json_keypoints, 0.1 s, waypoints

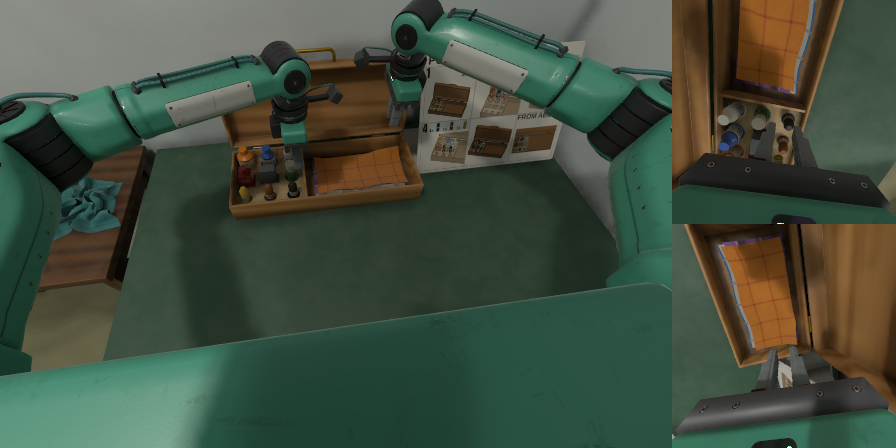R 680 -226 965, 12 0 -99, 99 0 12, 18. L 614 10 926, 0 1 -100, -100 -3 0, 25. Base. Head -8 58. Camera 125 -11 1414, 52 -7 -85, -14 -99 0
{"right": {"points": [665.5, -226.5, 1084.4, 661.3, -226.0, 963.0, 698.6, -226.1, 967.5]}, "left": {"points": [614.9, 9.4, 1046.2, 592.0, 9.7, 926.3, 636.9, 11.1, 926.1]}, "base": [0.0, 0.0, 0.000], "head": [-0.139, 1.011]}

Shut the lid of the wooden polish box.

{"right": {"points": [652.5, -205.6, 1125.2, 658.8, -205.3, 1003.7, 698.3, -205.4, 1012.4]}, "left": {"points": [572.5, 46.5, 1051.5, 545.6, 45.0, 931.7, 597.6, 50.0, 931.3]}, "base": [-0.5, 0.0, 0.000], "head": [-0.141, 1.011]}
